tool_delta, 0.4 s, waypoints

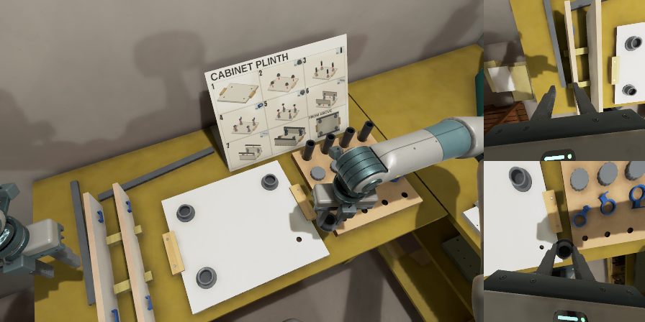R 218 732 285, 1 100 0, 100 -1 4, 37. L -393 648 151, 0 100 0, 93 0 38, 44. Base. Camera 817, -1 84 54, 100 1 0

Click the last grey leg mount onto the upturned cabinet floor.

R488471512501500500490 L500500500500500500500 B500500500
